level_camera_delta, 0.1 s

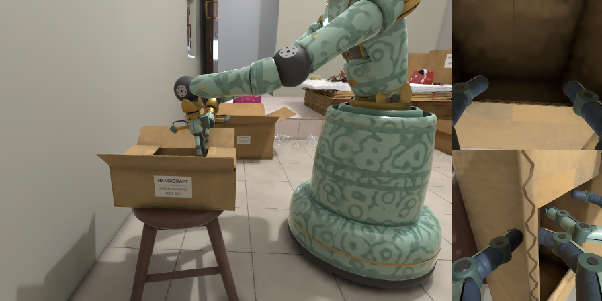R -52 209 734, -3 64 -77, -2 -77 -64, 7, tips 0 -8 97, 0 10 97. L -59 222 650, 20 98 -1, 3 0 100, 50, tips 0 31 96, 0 -30 97. Camera 613, 1 31 95, 100 -2 0

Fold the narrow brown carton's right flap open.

R499502501500500500493t500506500i500495500 L510512499500500500501t500500500i500500500
